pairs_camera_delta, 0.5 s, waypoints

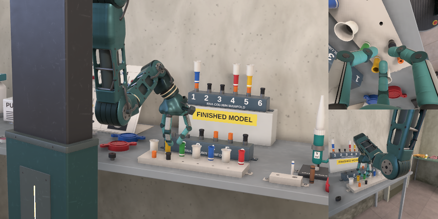R 29 104 1839, -2 98 20, -99 1 -14, 23, tips 0 -21 152, 17 10 152, -17 10 152. Base. Camera 551, 3 -98 -20

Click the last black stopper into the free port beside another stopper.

position x=-14 y=+45 z=-8 rotation rx=-0.1 ry=-0.1 rz=+0.2 grip=+3 thumb thumb_x=+0 thumb_y=-1 thumb_z=+1 index index_x=+2 index_y=+1 index_z=+1 middle middle_x=-2 middle_y=+1 middle_z=+1 | base forward=+0 left=+0 turn_left=+0.0
